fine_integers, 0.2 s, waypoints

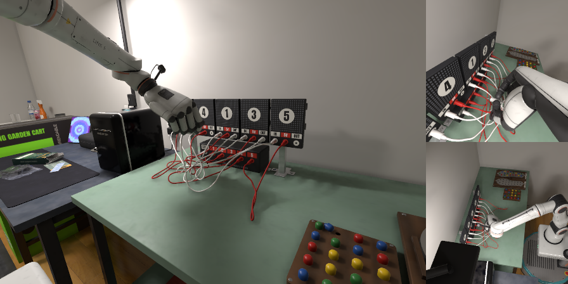R 645 93 929, 41 2 -91, 0 -100 -2, 0, tips 25 53 154, 26 79 156, 9 64 89, -14 61 79, -31 60 72. Base. Camera 131 -386 1097, 77 58 -28, 59 -81 -6
64524,9251,92934,-30488,104,-6596,0,2462,5311,15438,2601,7863,15643,935,6434,8865,-1419,6132,7938,-3120,5963,7229,0,0,0

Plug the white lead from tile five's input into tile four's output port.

68123,9354,91253,-30484,369,-6394,0,2569,6109,15042,2745,7078,15247,932,6438,8859,-1439,6172,7901,-3023,5869,7279,6,1,2
